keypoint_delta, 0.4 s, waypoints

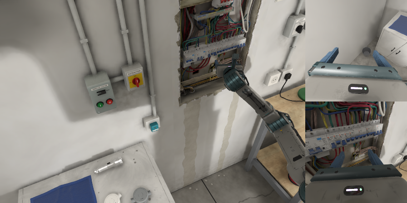R 310 634 938, 6 17 98, 100 0 -6, 74. L -263 581 -401, -75 64 18, 43 25 87, 110. Camera 1103, -6 68 73, 100 9 0

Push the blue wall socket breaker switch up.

R502501535500500499500501499 L498501501500500499500500499
